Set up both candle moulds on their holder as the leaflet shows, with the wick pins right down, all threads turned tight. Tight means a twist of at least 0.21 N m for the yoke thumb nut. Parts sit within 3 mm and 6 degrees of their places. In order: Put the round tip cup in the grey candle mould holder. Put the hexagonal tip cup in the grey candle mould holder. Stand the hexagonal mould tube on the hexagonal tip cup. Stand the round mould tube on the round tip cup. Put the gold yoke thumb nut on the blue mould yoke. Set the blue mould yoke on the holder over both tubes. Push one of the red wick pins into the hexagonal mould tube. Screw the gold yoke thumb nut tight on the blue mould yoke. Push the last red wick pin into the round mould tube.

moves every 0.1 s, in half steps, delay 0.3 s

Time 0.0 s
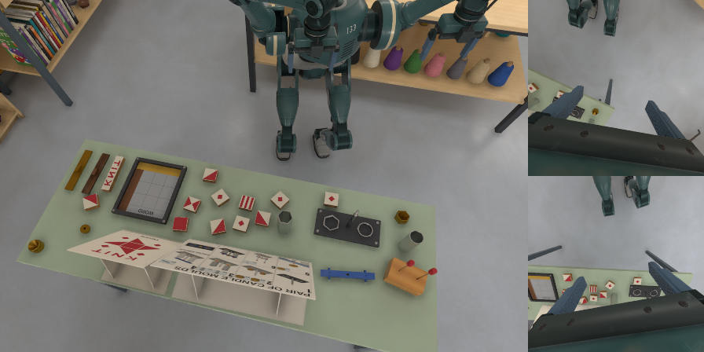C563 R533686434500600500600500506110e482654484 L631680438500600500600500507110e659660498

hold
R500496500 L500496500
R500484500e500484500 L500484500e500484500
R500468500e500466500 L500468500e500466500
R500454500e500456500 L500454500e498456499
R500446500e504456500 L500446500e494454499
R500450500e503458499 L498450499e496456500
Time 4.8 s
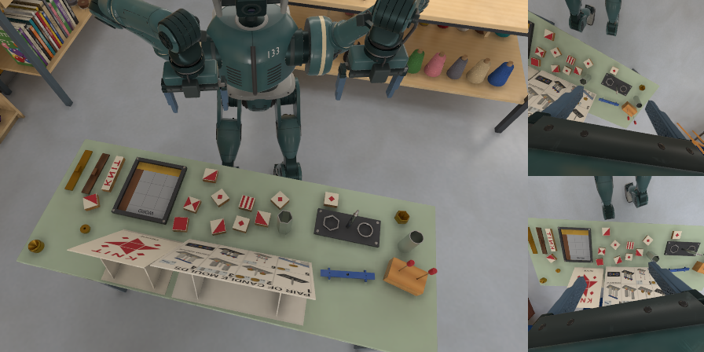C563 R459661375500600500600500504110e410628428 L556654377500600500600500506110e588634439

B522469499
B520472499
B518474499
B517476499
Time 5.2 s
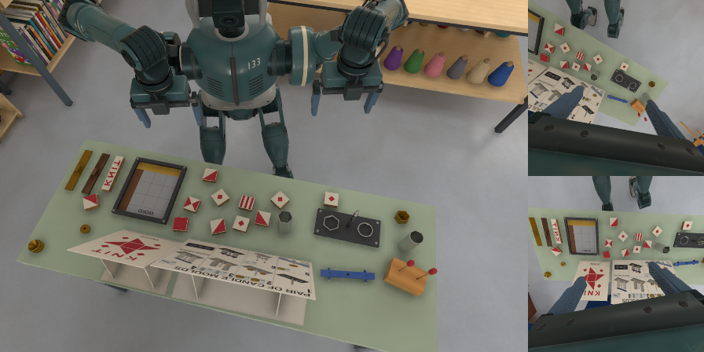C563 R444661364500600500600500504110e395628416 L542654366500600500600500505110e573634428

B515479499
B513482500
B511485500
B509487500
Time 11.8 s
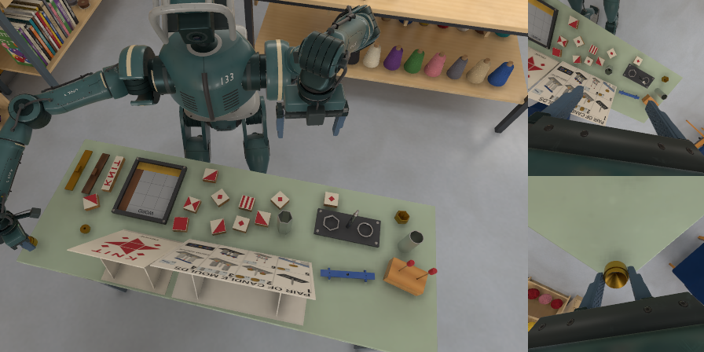C563 R304767326490599491567500426041e330691400 L524654352500600500600500505110e554634412

hold
R542482512
R583466523
R603458529
R603460529
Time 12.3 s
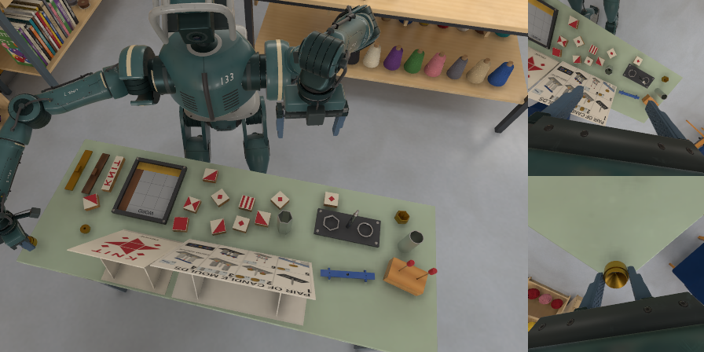C563 R305767326490599491567500426041e330691400 L524654352500600500600500505110e554634412

R603462525
R602460522
R603458520e501484503
R604460519e505480491
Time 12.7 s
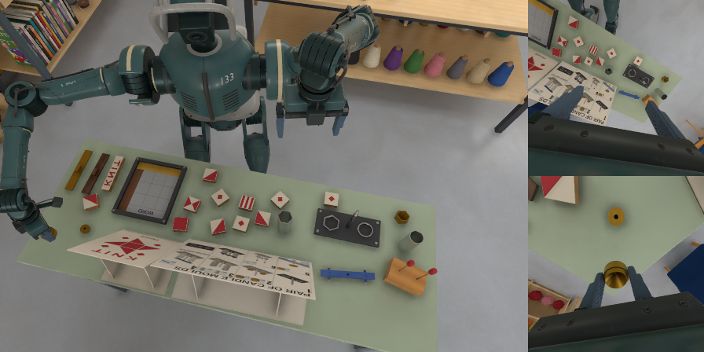C563 R326759332490599491567500426041e326689409 L524654352500600500600500505110e554634412

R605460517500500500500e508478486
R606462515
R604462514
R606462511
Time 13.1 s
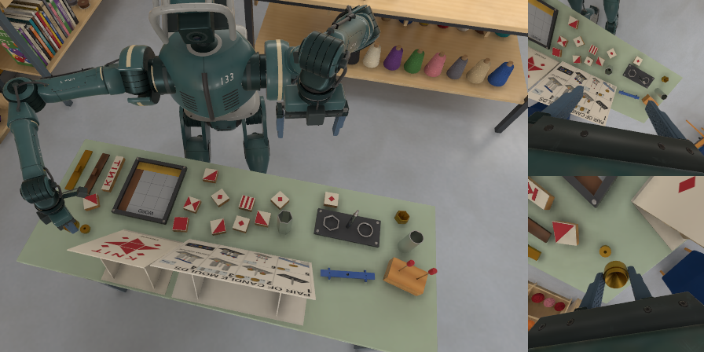C563 R348751336490599491567500426041e326686410 L524654352500600500600500505110e554634412

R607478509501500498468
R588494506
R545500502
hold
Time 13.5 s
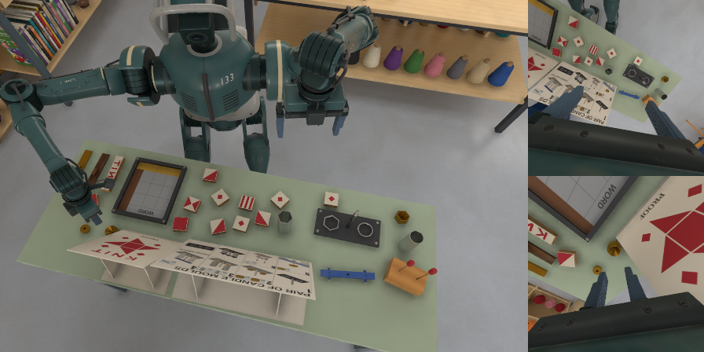C563 R370743338490599490567500426031e330681404 L524654353500600500600500505110e553634412

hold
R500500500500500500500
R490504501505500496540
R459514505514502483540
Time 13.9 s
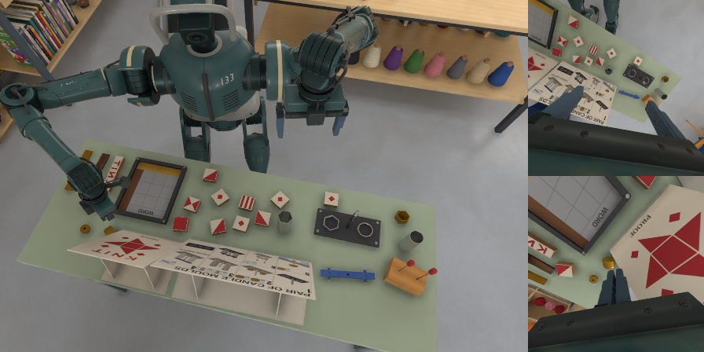C563 R379743339490599491567500426000e333679398 L524654352500600500600500505110e553634412

R428522506524506470540
R414524507529506464540
R416528506530506462539
R429534500533506461500
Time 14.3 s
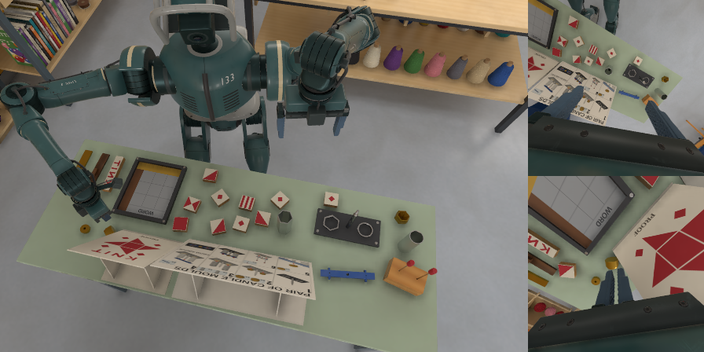C563 R373744339498600498566499425012e332680400 L524654352499600500600501505110e554634412

R445544492534506459500
R472552480532506458500
R493554471529506464500
R507546472523504471500
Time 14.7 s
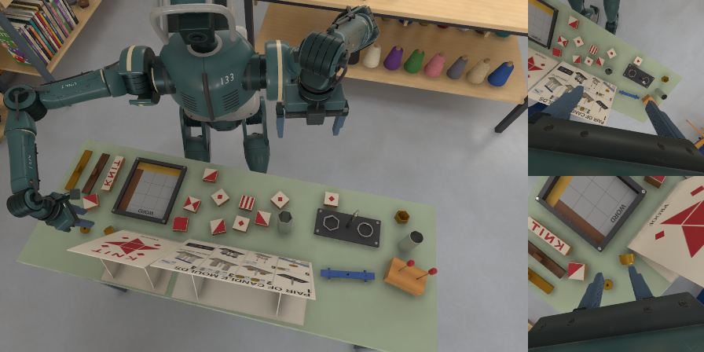C563 R357751340527594520562499421048e329686403 L524654353500600500600500505110e554634412

R508534477515504481500
R508528482512504486500
R508528482512502486500
R508528482513502484500
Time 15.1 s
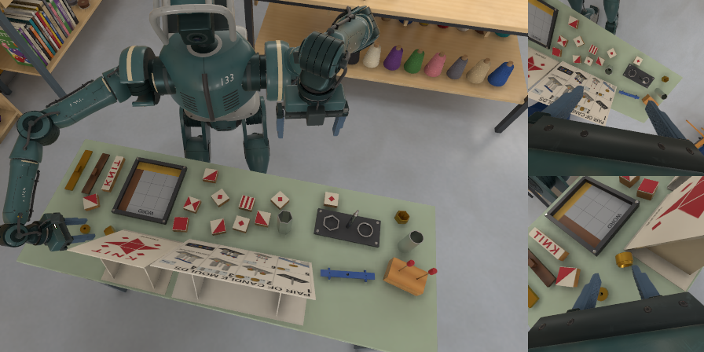C563 R356761335550579536559499419055e338694387 L524654352500600500600500505110e554634412

R507520488509502489500
hold
R500500500
hold
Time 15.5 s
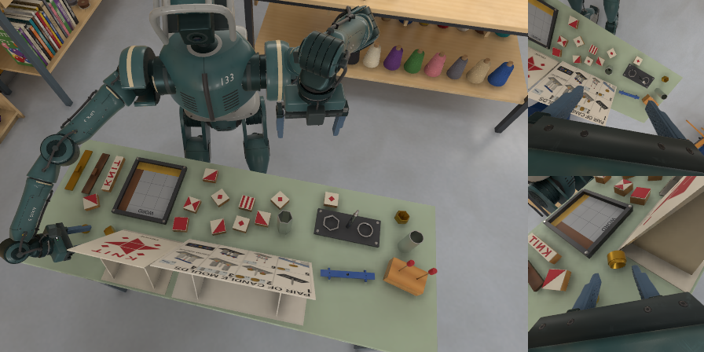C563 R358767331559569542557500418055e351705376 L524654352500600500600500505110e554634412

hold
hold
hold
R511514509
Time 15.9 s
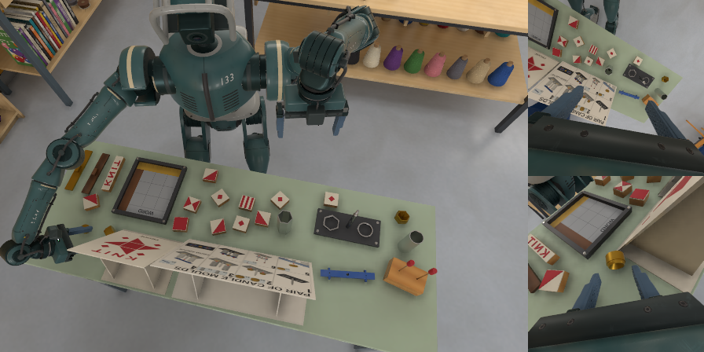C563 R358767331560569542557500418055e354708374 L524654352500600500600500505110e553634412

R524526515
R526528519
R524526518498500499500
R521524516e482490515
R518522512
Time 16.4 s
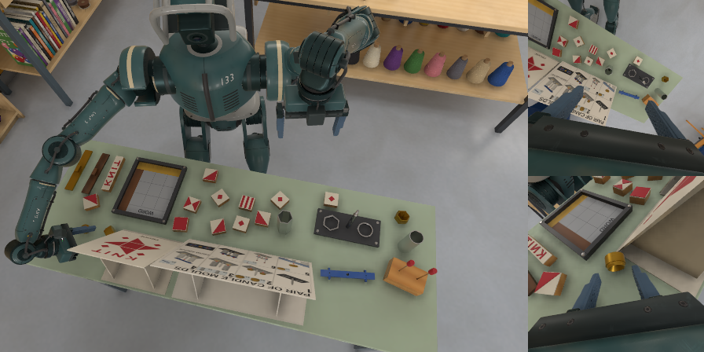C563 R360770333560569542557500418055e351707377 L524654352500600500600500505110e554634412

R510512506
hold
hold
R500500500500500500460
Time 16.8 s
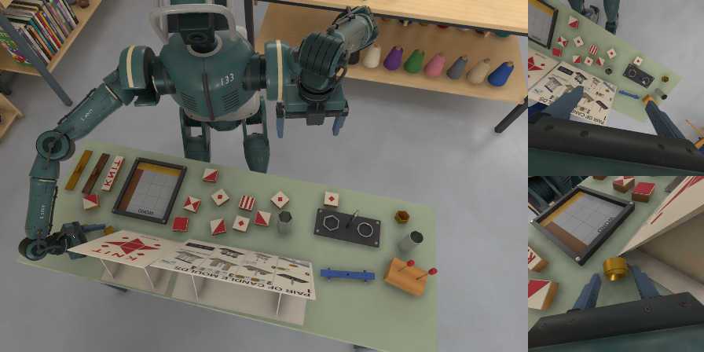C563 R365775336560569541557499418055e347706380 L524654352500600500600500505110e554634412

R500500500500500500460
R500500500500500500460
R500500500500500500460
R497496501500500500490
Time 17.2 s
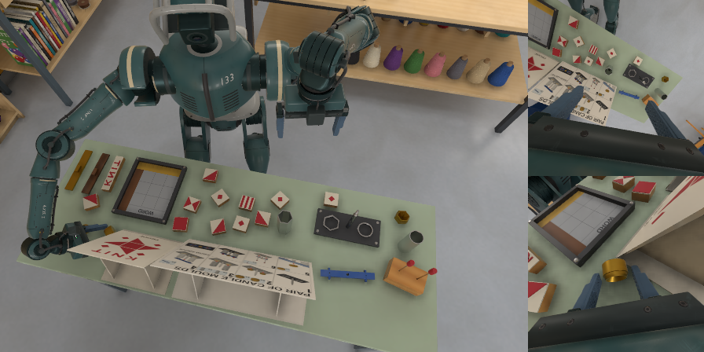C563 R365776336560569541557499418049e346706380 L524654352500600500600500505110e554634412

R488478505500500500490
R477456508500500500490
R470446509
R473448508
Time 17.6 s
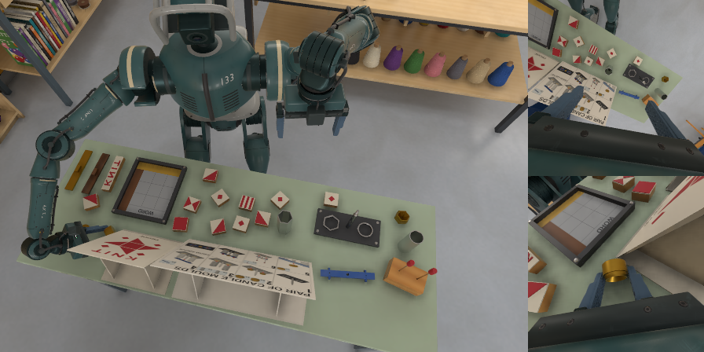C563 R365776336560569541557500418041e346706380 L524654352500600500600500505110e554634412

R484466505
R495486502
hold
hold
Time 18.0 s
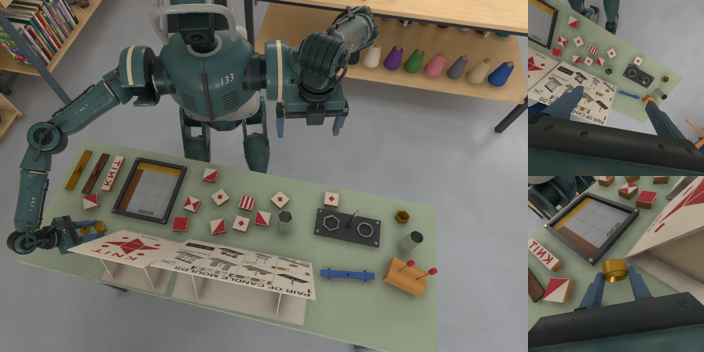C563 R360766338560569541557499418041e342700384 L524654352500600500600500505110e553634412

R504470509492496510500 L516538516500500500460
R513442518485492519500 L535578531500500500460
R521438523479490525500 L547596542500500500460
R529454523478488527500 L544594540500500500462
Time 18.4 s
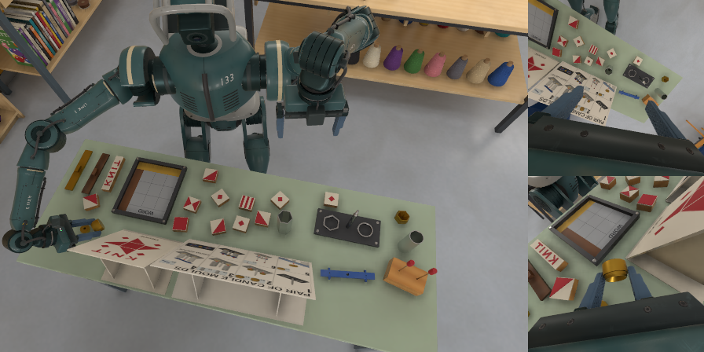C563 R359764338560569541557500418041e342700384 L524654352500600500600500505110e554634412

R532464520477488529500 L540592536
R539464520477488529500 L540592536
R549466518477488526500 L543594538e559572533
R556472515477488526500 L543594538e559582535
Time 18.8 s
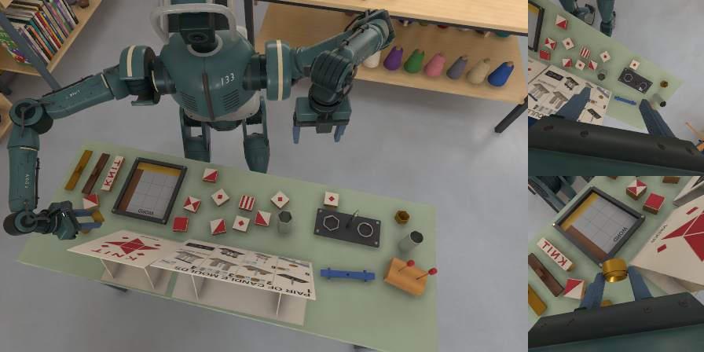C563 R363754342543583534563499422041e333690396 L532673360500600500600500505082e568643421

R564476513475488525500e505472498 L541594537
R572476510475488525500e511470488 L540594538500500500500
R578474507474488522500e518472476 L540592538
R584474505474488522500e528470463 L543592538
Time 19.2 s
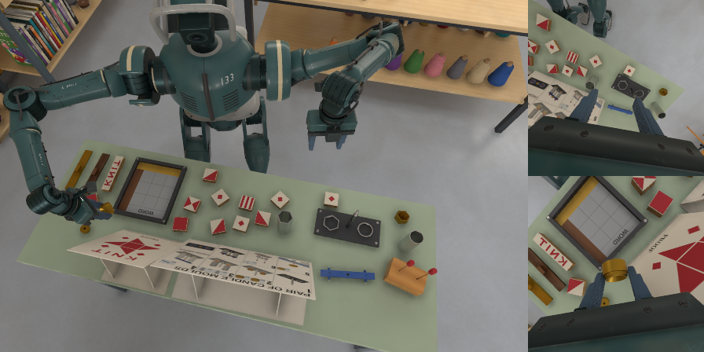C563 R373747346522595521570500428041e330685402 L540693368500600500600500505062e581658428

R592474503474488522500e542460448 L541594537
R599474502471488523500e560450437 L541594537
R603474500472488521500e577446431 L541594537
R604474498473490519500 L540594538e487626552
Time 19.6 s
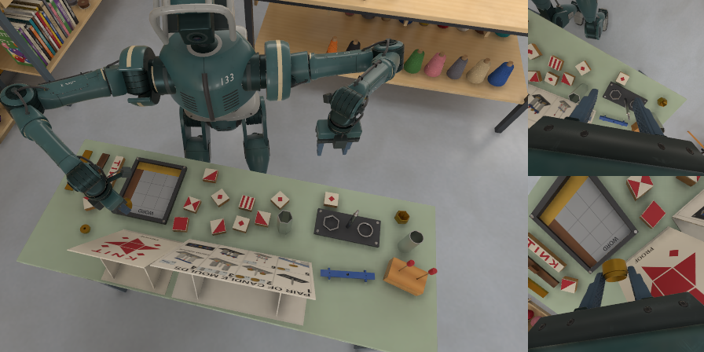C563 R390742347503600503576500435041e334679397 L549713376499600500600501505062e590680436

R607476497474490518500 L540594538500498500500e478596568
R608476496475490516500 L542594539e474560579
R609478494475490516500 L543594538e472538583
R609480494476490514500 L543594538e468534578
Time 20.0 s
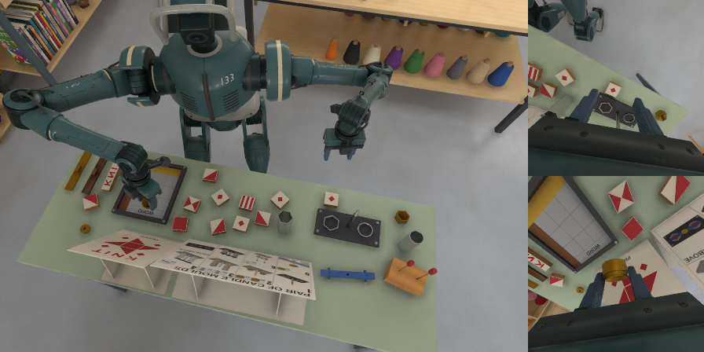C563 R411737347487598482581500441041e349668383 L558733384499600500600501504062e590708445

R610480492476490514500 L541592537e465536572
R610482492477492512500 L537586536
R611482490478492511500 L524554523
R611484490478492511500 L510518508
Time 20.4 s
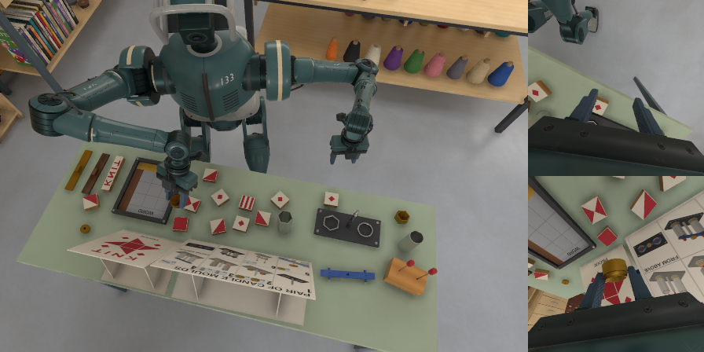C563 R434733346477590464585500448041e376659371 L567754392499600500600501505062e584719463

R611486490478492511500
R603488491479492509500
R565490495487494507500
hold
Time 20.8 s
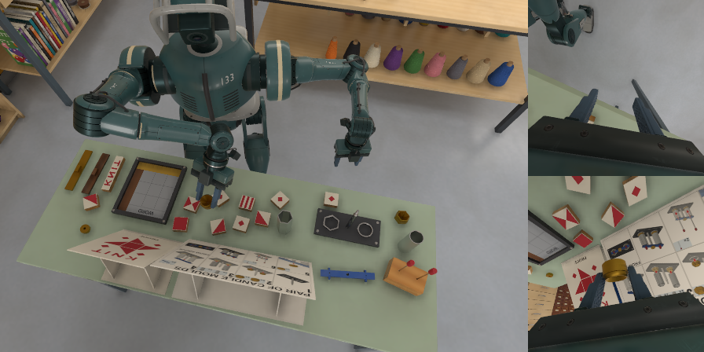C563 R458729343472581448588500452041e404656369 L572766397499600500600501505062e579723471

R499498497
hold
hold
B501502501
